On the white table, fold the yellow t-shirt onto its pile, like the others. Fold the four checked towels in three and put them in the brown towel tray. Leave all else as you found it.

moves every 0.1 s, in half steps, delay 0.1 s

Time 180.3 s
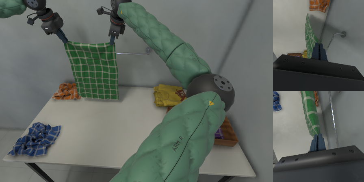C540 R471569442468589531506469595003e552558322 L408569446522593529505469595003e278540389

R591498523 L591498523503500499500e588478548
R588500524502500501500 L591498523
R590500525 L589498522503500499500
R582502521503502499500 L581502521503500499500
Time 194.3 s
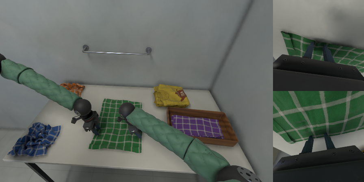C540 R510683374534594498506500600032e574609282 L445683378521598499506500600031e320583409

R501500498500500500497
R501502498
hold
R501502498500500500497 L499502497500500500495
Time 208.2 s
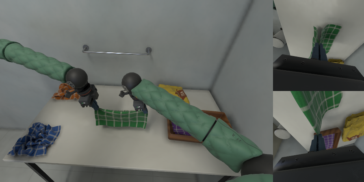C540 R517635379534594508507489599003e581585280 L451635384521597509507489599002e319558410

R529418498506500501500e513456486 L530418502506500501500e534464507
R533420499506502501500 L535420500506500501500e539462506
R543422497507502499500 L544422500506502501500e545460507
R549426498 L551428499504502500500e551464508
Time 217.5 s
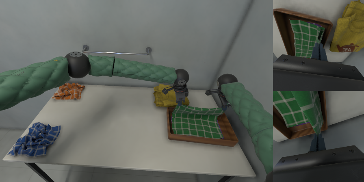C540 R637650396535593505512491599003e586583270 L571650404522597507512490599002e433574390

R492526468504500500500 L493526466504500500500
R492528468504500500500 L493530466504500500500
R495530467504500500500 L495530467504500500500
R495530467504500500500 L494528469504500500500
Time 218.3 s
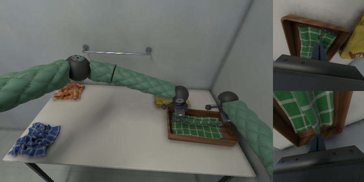C540 R635664382536593510512484598003e591588253 L569664390522597512512485598002e433577389

R494528464 L494528464
R494528464 L493528462
R493524466 L494526464
R495522467497500501500 L494524469
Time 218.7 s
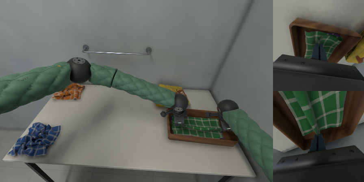C540 R634671375536592512512483598003e592590246 L568671383522597514512484598002e434580388

R494518473 L494518473497500501500
R494514480496500500500 L494514480496500500500e515522485
R496508485 L495508487
hold
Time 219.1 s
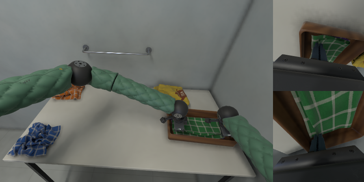C540 R633676369536593510512485598003e592592242 L568676377522597512512485598002e435583387

L497498497
hold
hold
hold
R493496497497500501500 L493498497498500499500
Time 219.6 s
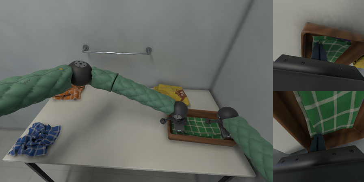C540 R633676368536593509512486598003e592592241 L567676376522597512512486598002e435583387

R489498495 L489500495496500500500
R488498497498500499500 L486500496
R488496497498500499515 L489498495497500501516
R492494499496500500500 L493496497496500500500
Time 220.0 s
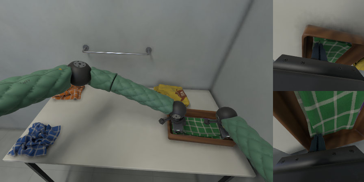C540 R632677368536593508512487598003e592592242 L566677376522597510512488599002e433584388

R496494498493500501500 L495496498493500501500
R496496498493500501500 L496496498494500499500
hold
hold
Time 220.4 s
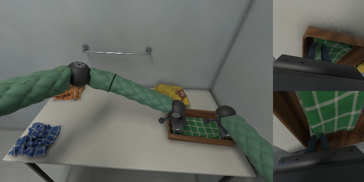C540 R631677367535594504512492599018e592592243 L565677375522597505512492599018e432585389

R496492498 L498492499
R498486495498500499500 L497486497497500501500
R497478492496500500505 L496478494495500502504
R494468493496500500500 L494468495
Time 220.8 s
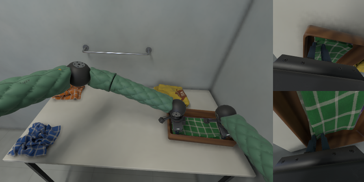C540 R631675367535594503512493599018e592591243 L565675375521598504512493599018e432585389

R492458499498500499508 L491460496498500499506
R487448501 L487450499501502498500e501480503
R482440501502500501500e501482512 L482442501503500499503
R479438502 L479438502
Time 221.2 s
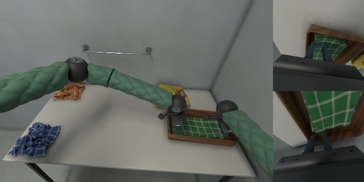C540 R629667367535594502512494599026e593588242 L564667375522598503512494599028e430581391

R477442503503500499503 L477442503502500501500
R478450505503500499500 L478448505
R480458504 L481458503
R485466504 L485468504502500501500
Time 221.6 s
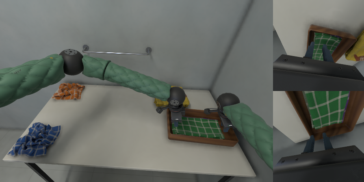C540 R625656368535594503512492599029e594583241 L560656376521598505512493599028e426573395

R488474503 L488474503503500499503
R493484501
hold
hold
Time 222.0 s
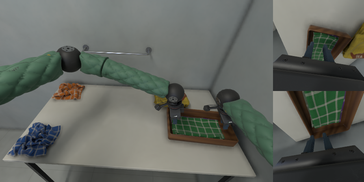C540 R624652368535594503512492599029e594582241 L558652376522597506512491599031e423570396

hold
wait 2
R483492499502500501500 L480494500
R467490501501500503503 L464492502e488502508
R450488504500500504500 L445490506e466498518
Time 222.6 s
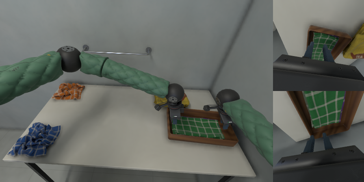C540 R623652368535594504512492599029e594582240 L557652376522597506512491599031e422570397

R436488506500500504500 L429488508498500499500e454498523
R422486509499498506500 L413486509
R406488509499498508500 L399488510
R402486509499500508500 L395486510499498502500
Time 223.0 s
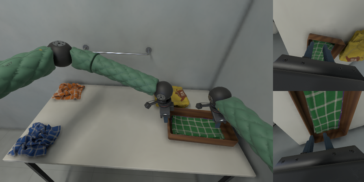C540 R610650370531595504512492599032e594582242 L543650378522597505512492599031e409566404

R400486508500500509500 L394486507e420494528
R402486509500498509500e492512532 L395488506497500501500e417492524
R402486509499498508500e492510533 L394488507e413496523
R397486509499500508500e490504542 L394486507e412496520
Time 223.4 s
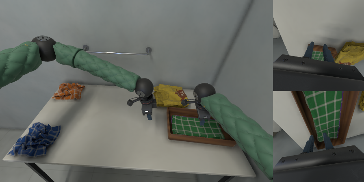C540 R589648372525597504511493599032e593583245 L520648380522597505511493599031e389564411

R394492507500500509500e489512539 L389490508499498502503e407500511
R394490507500500509500 L392490507e405500512
R397492505500498511503 L395492506e409498508
R395494506500498511500 L395494504497500501500e409500503
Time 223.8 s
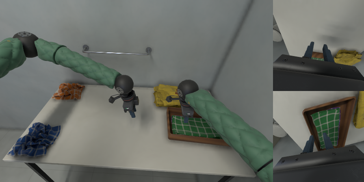C540 R568646375519598504511493599032e592584251 L498646383522598504511493599031e368561414

R391496504500500511500 L393494505e402500500
R389496503498500510500 L394494503e399504496
R391494504500498511500 L395492504e403504492
R389500503500498511500 L396498502497498501500e400504488
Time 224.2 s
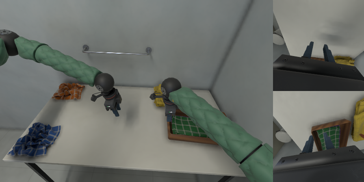C540 R545645376512599504511495599035e590586258 L476645384522598504511494599034e345560415

R392500502500500511500 L399496501e404500484
R387500502500498511500 L397496500
R393502500500498511500 L402496500
R390502501500498511500 L402496500497498501500
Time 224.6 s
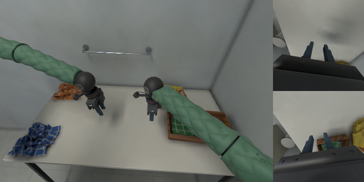C540 R522646377504600504510495599035e586590268 L454645385522598503510495599034e323560411

R390504501499500513500 L402496500e404502466
R391504499499500513500 L402496498
R393504498501498512500 L405496497
R393506498501498512500 L407498498
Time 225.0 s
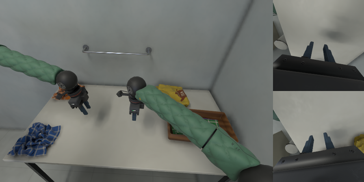C540 R498647378496600504510497599035e580595278 L433644386522598502509496600034e300560403

R393504498500498511500 L409496497499498502500
R392506498500498511500 L409496497497498501500e413504444
R393506498500500511500 L409496497e418504439
R393508498500500511500 L408496496e418508433
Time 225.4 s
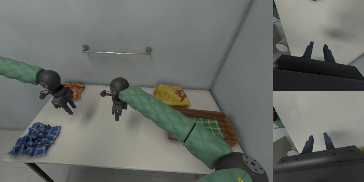C540 R475648379488599504509497600035e572602289 L413644386521598501508497600034e278561391

R395506499501498512500 L410496495499500502503e419510431
R393508498501498512500 L410498495e423510426
R397506500500500511500 L414498497499498502500
R394508501500498511500 L414498497
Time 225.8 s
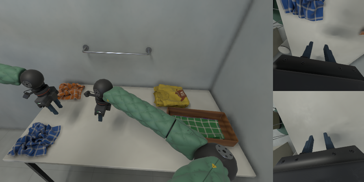C540 R452651380480598504508498600035e562608301 L393644386521598500508498600037e259563375

R395512499500498509500 L414500497
R395514499500500509500 L415502495498500499500
R398516498500500509500 L417504494
R397520500500498509500 L417506494499498502500
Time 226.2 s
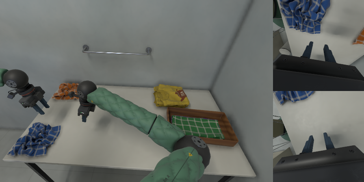C540 R429653380474596503508499600035e549615311 L374645386521598500507499600037e242567356

R397522500500498509500 L419508495499498502500
R397524500500500509500 L419508495
R400526499500500509500 L422508494
R411522498500500509500 L431508493e473512429
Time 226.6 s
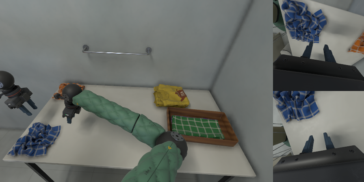C540 R407659381468595503507500600035e534622320 L356647385521598499506500600037e231569336

R428516499501500507500 L444506493
R445514500 L459504495
R461508498501500503500 L471502496
R481502498 L486500498
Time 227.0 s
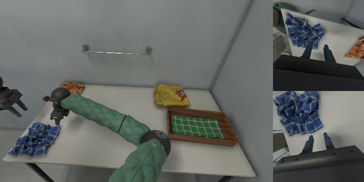C540 R390663382464593503507500600035e522627325 L343649385521598499506500600037e226571321

hold
hold
L502496496
hold
hold
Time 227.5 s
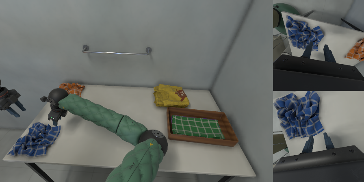C540 R388664382463593503507500600035e520628325 L342649385521598499506500600037e225571319

R502498496 L502496496
R504498495 L504496495
R504498495
hold
hold
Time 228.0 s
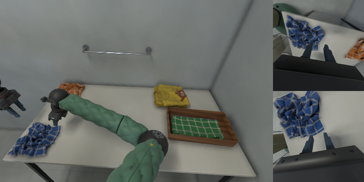C540 R388664382463593503507500600035e521628325 L342649384521598499506500600037e225571319

R499500497 L501502498500504500500
R499502497499498502500 L501506498500510500500
R497504497 L503512497499516502500
R496506498501500503500 L503514497501522503500
R495510498 L503518497501526503500
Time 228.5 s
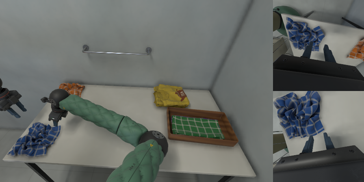C540 R388665382462593502506500600035e521629325 L342651384520598497513500599037e226570321

R495512498501500503500 L503522497501530503500
R493510497 L503526497501534503500
R495510498501500503500 L503526497501534503497e511502534
R495510498500500504500 L503524497501532503500
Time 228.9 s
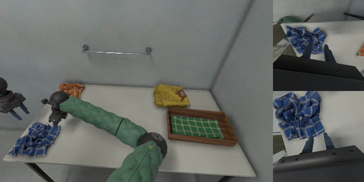C540 R386668382461592503506500600035e520631324 L343656384517598494535500594037e228569327

R495512498 L503524499501534503500
R493512497 L503526497501534503500
R493512497501498503500 L505526498504534502500
R495512498500498504500 L503524497504532502500
